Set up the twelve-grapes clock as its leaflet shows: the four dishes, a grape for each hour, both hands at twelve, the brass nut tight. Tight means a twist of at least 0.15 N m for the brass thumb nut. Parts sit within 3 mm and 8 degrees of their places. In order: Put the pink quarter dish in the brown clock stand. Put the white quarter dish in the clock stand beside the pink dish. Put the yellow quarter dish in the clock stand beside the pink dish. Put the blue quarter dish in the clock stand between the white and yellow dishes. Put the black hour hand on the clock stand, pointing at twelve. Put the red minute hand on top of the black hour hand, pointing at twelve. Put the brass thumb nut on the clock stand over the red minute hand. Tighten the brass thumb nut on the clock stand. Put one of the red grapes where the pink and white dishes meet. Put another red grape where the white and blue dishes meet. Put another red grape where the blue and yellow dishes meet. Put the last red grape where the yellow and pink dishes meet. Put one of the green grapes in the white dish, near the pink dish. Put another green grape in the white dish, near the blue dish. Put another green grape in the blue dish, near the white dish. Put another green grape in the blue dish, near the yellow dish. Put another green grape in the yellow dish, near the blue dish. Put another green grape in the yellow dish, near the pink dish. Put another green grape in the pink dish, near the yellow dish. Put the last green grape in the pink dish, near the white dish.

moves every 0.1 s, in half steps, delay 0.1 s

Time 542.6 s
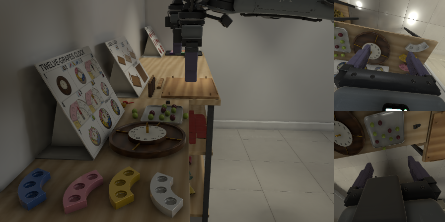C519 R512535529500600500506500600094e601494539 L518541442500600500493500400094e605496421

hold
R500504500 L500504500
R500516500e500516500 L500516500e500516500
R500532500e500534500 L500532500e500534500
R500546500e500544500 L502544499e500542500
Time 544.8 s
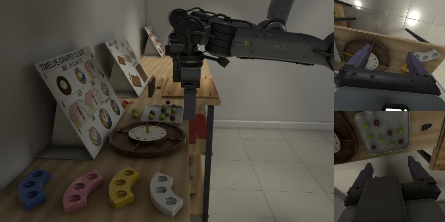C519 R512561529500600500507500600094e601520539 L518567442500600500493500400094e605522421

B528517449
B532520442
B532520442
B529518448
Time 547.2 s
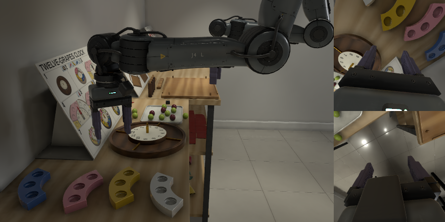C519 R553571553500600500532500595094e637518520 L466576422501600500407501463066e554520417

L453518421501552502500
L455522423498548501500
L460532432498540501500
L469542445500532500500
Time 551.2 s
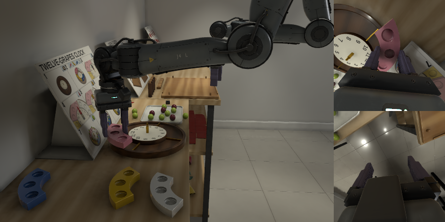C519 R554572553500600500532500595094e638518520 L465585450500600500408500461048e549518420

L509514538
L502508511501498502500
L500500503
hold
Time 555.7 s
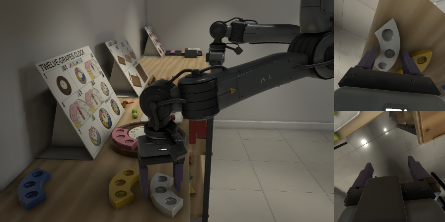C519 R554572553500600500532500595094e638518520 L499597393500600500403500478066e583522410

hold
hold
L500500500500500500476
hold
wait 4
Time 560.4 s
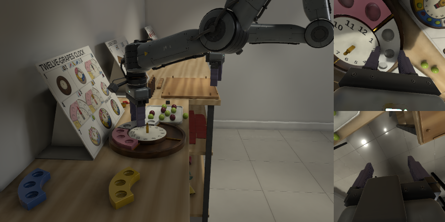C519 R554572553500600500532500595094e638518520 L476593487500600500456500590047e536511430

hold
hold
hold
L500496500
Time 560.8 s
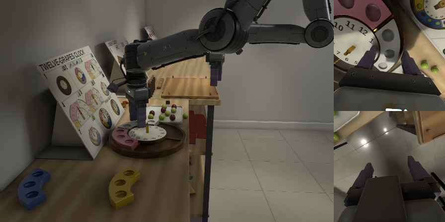C519 R554572553500600500532500595094e638518520 L476592487500600500456500590066e536511430

L502470499
L502444493
L498434464500494500500
L498440430500486500500
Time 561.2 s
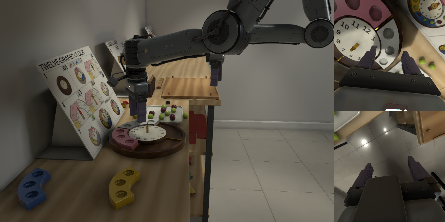C519 R554572553500600500532500595094e638518520 L476586486500600500456500590066e538512430

L500464402500476500500
L500488392499468498500
L500500392499462498500
L498502393499458498500
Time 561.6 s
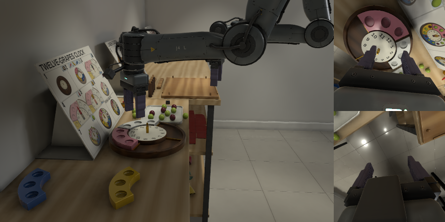C519 R554572553500600500532500595094e638518520 L476577467500600500442500581066e549517427

L499502395499458498500
L499500398500458500500
L499500398498456501500
L498500396498456501500
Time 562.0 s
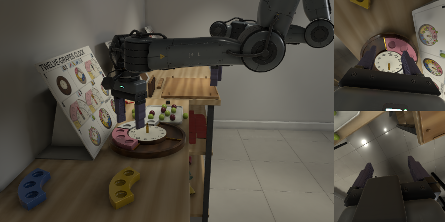C519 R554572553500600500532500595094e638518520 L476577445500600501419500559066e557520423

L498500396500458500500
L496500398500460500500
L498502396499462498500
L498506396497464500500
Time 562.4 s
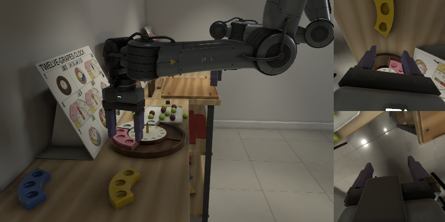C519 R554572553500600500532500595094e638518520 L475578422500600501404500529066e560521419

L498528412498472501500
L501550431500480500500
L501550462
L498536489
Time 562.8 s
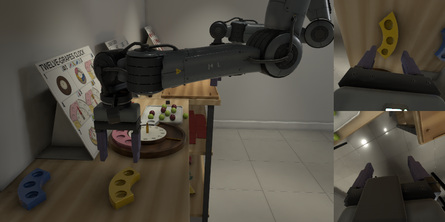C519 R554572553500600500532500595094e638518520 L475584402500600500400500508066e560521411

L498520501498500501500
hold
hold
hold
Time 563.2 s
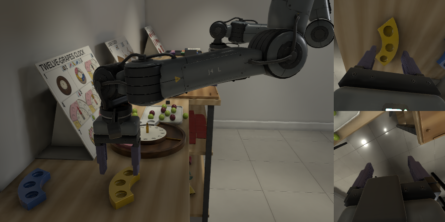C519 R554572553500600500532500595094e638518520 L475589401500600500400500507066e560520406

L500500500
hold
L500504500
L499520498
L500536497
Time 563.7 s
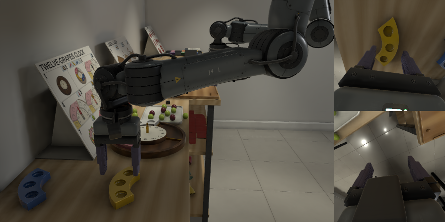C519 R554572553500600500532500595094e638518520 L475590401500600500400500506066e560520406

L500536497
L500526500e499498493
L498512501
hold
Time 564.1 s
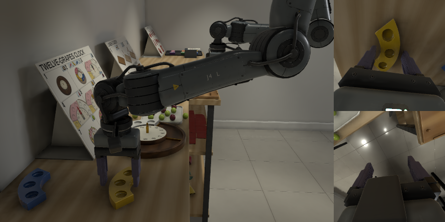C519 R554572553500600500532500595094e638518520 L475596400500600500400500507066e559520402

L500500500
hold
L500500500500500500475
hold
hold
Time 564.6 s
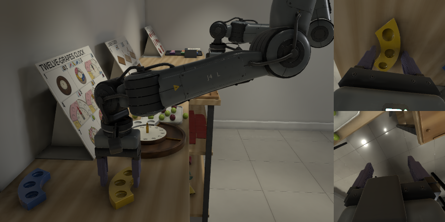C519 R554572553500600500532500595094e638518520 L475597400500600500400500507066e559520402

hold
hold
hold
L500498500
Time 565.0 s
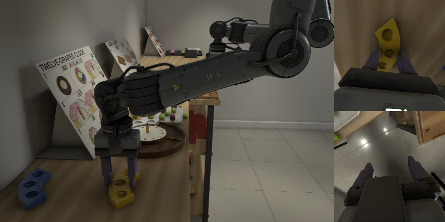C519 R554572553500600500532500595094e638518520 L475597400500600500400500507048e559520402

L500482500
L501460504500498500500
L507440520500488500490
L517434538500476500500
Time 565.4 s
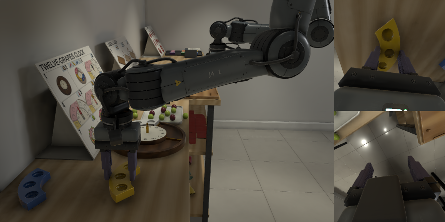C519 R554572553500600500532500595094e638518520 L475591401500600500400500505048e560520405

L524454553500454500500
L527478559502436499500
L525492557502426499500
L524498556500422500500
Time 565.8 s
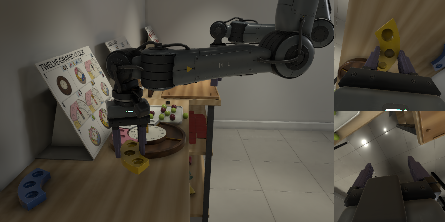C519 R554572553500600500532500595094e638518520 L480582413500600500406500466048e567522415

L523500551500422500500
L522500550500422500500
L522498550500422500500
L522498550500422500500
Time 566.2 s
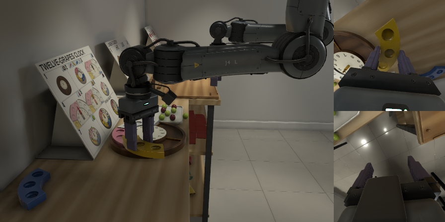C519 R554572553500600500532500595094e638518520 L485582424500600500442500419048e574522415

L523500549502422499500
L522500550502422499500
L523500554500424500500
L524502556500426500500
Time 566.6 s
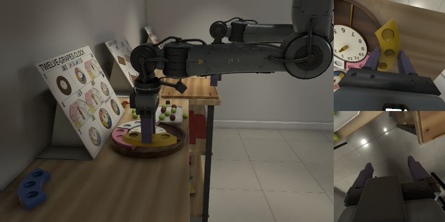C519 R554572553500600500532500595094e638518520 L490582435500600500498500400048e578522414

L524508556500436500500
L522514550500448500500
L513520531500470500500
L506522513501490502500
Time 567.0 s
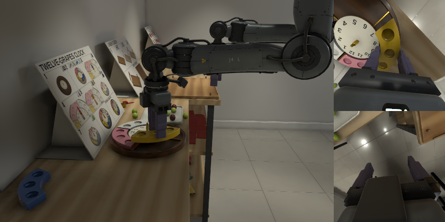C519 R554572553500600500532500595094e638518520 L496585446500600500542500409048e578522413

L501512504501498502500
hold
hold
L500506500
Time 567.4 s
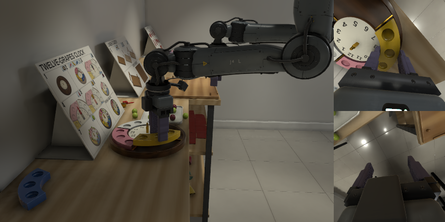C519 R554572553500600500532500595094e638518520 L496587447500600500544500410048e579522414

L500514500
L501516502
L498514501
L500514500500498500500
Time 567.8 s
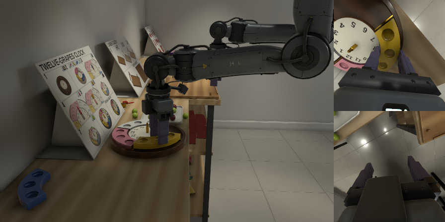C519 R554572553500600500532500595094e638518520 L496590448500600500544500410048e579522415

L500514500
hold
hold
hold
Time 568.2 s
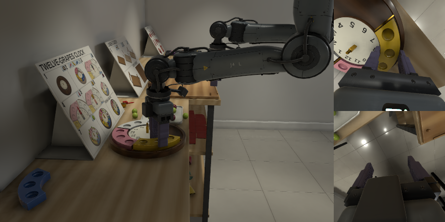C519 R554572553500600500532500595094e638518520 L496592448499600501544501410048e579522416

L502502499
L504498499
R500500500
L503500500
L498504501
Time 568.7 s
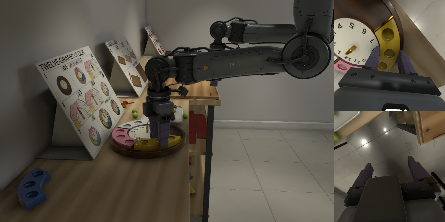C519 R554572553500600500532500595094e638518520 L497592448500600500544500410048e579522415

L498508501
hold
hold
L499502498
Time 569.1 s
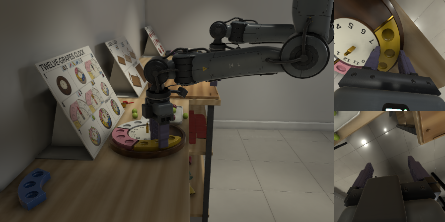C519 R554572553500600500532500595094e638518520 L496592448501600500544500410048e579522416

L499500498
hold
hold
L497502500498500501514
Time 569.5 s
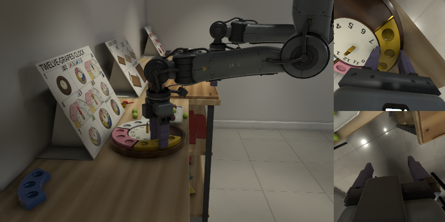C519 R554572553500600500532500595094e638518520 L496592448501600500544500410048e579522416

L497502500498500501512
hold
hold
hold
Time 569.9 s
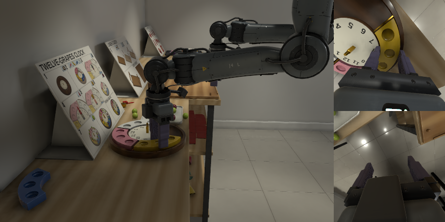C519 R554572553500600500532500595094e638518520 L496593448501600500544500410048e579522416

hold
L500484500
L500454497
L487432479
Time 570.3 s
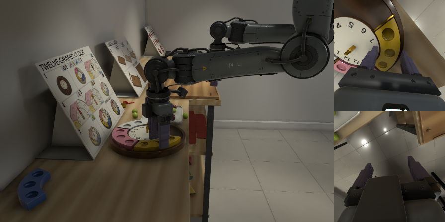C519 R554572553500600500532500595094e638518520 L496591448500600500544500410060e579522415

L468428451
L452444425
L443474409
L447494411
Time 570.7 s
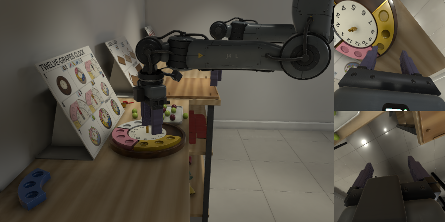C519 R554572553500600500532500595094e638518520 L490577438500600500544500410060e576522412

L457500432
L473500457
L489500481
hold
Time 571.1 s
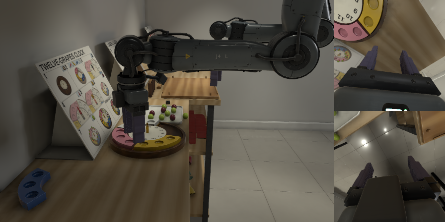C519 R554572553500600500532500595094e638518520 L480576423500600500544500410060e570522414

hold
hold
B502502500
B509509500
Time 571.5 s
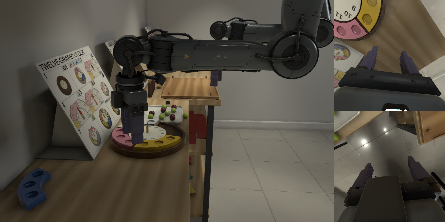C519 R554572553500600500532500595094e638518520 L480576422500600500544500410060e570522413

B518519500
B527528500
B534536500
B539541500
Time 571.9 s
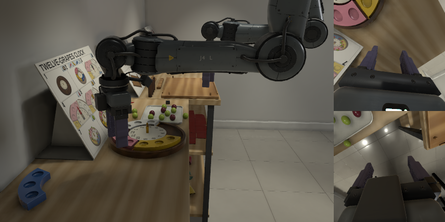C519 R543572547500600500532500595094e629518515 L469576416500600500544500410060e561522409

B542543500
B542543500
B539541500
B534536499
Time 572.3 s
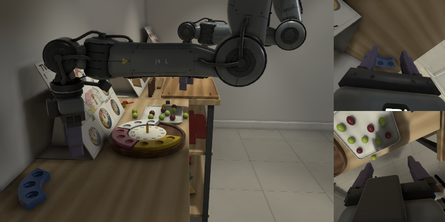C519 R519572535500600500532500595094e606518503 L445576404500600500544500410060e538522397

B528529499
B520520500
B511510500
hold
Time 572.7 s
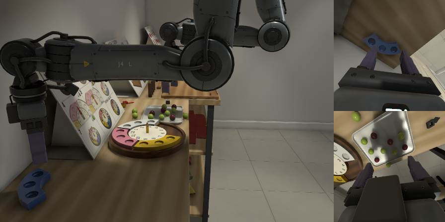C519 R504572528500600500532500595094e589518495 L430576396500600500544500410060e521522388

hold
hold
L499500498
hold
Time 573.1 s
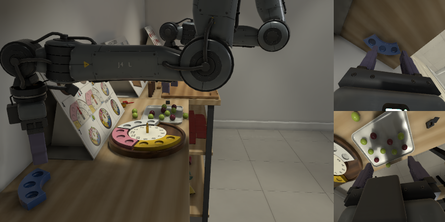C519 R505572528500600500532500595094e589518495 L431576397500600500544500410060e521522388

hold
L495508494500522500506
L490514485500546500500
L487518482500566500500
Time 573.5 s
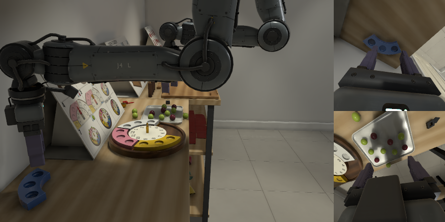C519 R505572528500600500532500595094e589518495 L430578396500600500533500406060e520522389

L487520482500582500500
L490522485500588500500
L490522488500586500500
L491524489500584500500
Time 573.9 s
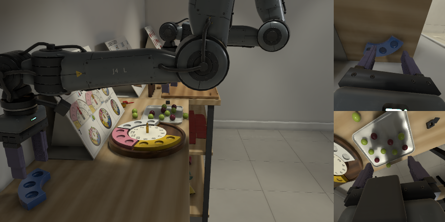C519 R505572528500600500532500595094e589518495 L427582392500600500473500404066e518522390

L495524491500578500500
L499522496500560500500
L499516498500540500500
L497510500500524500500
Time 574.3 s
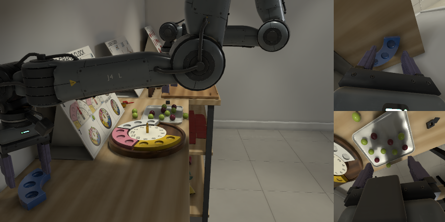C519 R505572528500600500532500595094e589518495 L426587391500600500428500430066e516522388

L499508498500514500500
hold
L501502502
hold
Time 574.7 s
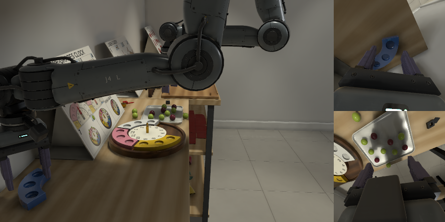C519 R505572528500600500532500595094e589518495 L426589391500600500422500437066e515521387

hold
hold
L499520498
L497540497
L499538496
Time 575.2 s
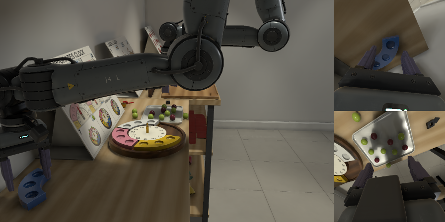C519 R505572528500600500532500595094e589518495 L426590391500600500422500437066e514521387

L500526497
L501514502
hold
hold
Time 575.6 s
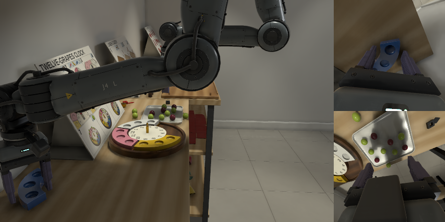C519 R505572528500600500532500595094e589518495 L426597390500600500422500437066e513521385

hold
L500500500500500500476
hold
hold
hold
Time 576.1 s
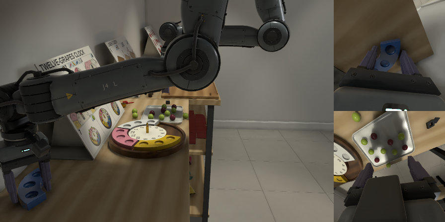C519 R505572528500600500532500595094e589518495 L426597390500600500422500437053e513521385

hold
hold
L500488500
L500466500500500500490
L508438506500502500500
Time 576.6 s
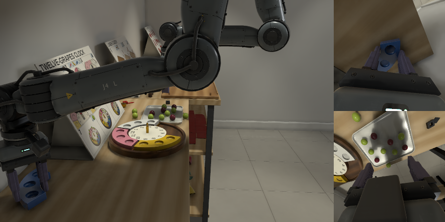C519 R505572528500600500532500595094e589518495 L426596390500600500422500437047e513521385

L521414519500504500500
L541420533500514500500
L562444547500532500500
L573470554502546499500
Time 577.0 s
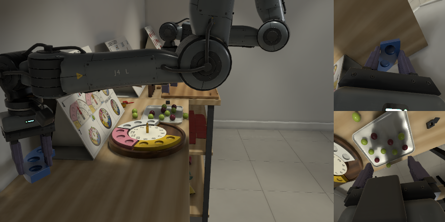C519 R504572528500600500532500595094e589518495 L431580394500600500419499441047e520522391

L575488557502554499500
L569496556500558500500
L568498555500560500500
L567500550502562499500
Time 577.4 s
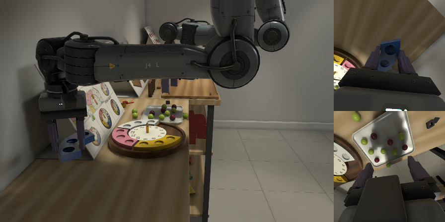C519 R505572528500600500532500595094e589518495 L447576406499600500403499477047e534522394

L566500552502562499500
L563500552502564499500
L560500551500566500500
L557500554500566500500
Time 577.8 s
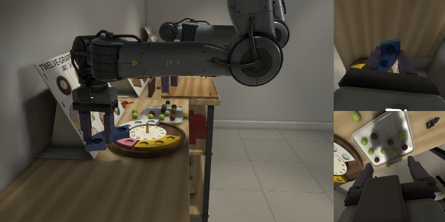C519 R505572528500600500532500595094e589518495 L461576417500600500403500525047e544520393

L553500555502566499500
L548500559502566499500
L545500562502566499500
L543500563499566498500
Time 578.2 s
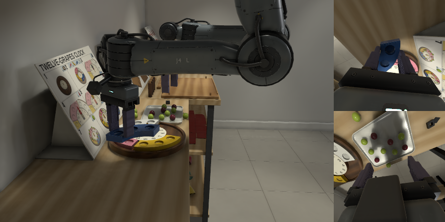C519 R505572528500600500532500595094e589518495 L473576430499600500428499569047e548519389

L540500565499566498500
L537500568502564499500
L534500571502564499500
L533500572502564499500
